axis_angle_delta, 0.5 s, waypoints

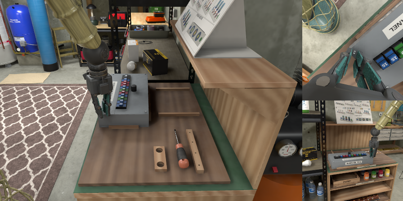R 620 -124 98, -1 0 -100, 99 12 -1, 16. Camera 472 -843 558, 38 77 -50, 90 -44 1

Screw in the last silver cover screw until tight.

position: 1.3 1.2 -0.1; rotation: 0.01 0.00 1.00 68.2
